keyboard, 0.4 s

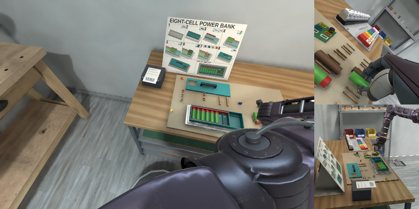R 504 559 214, 13 99 -2, 98 -13 -18, 13, tips 13 26 104, 21 51 106, 5 52 105, -8 33 50, -18 33 45. Base. Camera 612, 0 84 55, 100 0 0

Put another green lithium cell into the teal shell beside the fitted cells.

> a28 r27 w11 q25 j1 x13 ring 0 0 -1 little 0 1 -2
